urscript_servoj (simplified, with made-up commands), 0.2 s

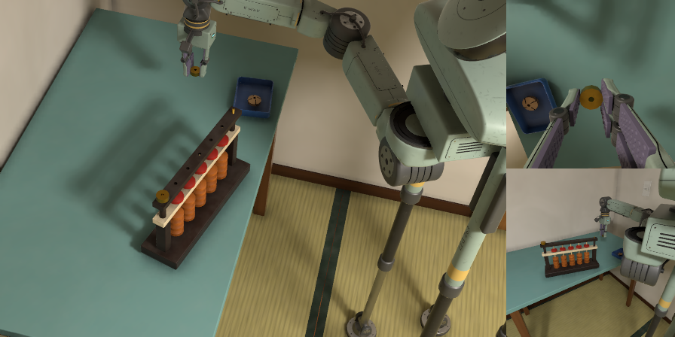R joints 88 98 -84 70 -85 98 -76, 602 -497 885, 0 -1 -100, 86 -52 0, 25. Torso joints 609. Base. Camera 886 1045 2300, -19 -63 -75, -98 21 7
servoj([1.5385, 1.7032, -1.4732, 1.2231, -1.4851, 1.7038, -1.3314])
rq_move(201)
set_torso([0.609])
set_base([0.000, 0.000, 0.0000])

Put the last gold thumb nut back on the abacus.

servoj([1.5771, 1.7504, -1.4175, 1.3380, -1.4248, 1.7630, -1.3961])
rq_move(213)
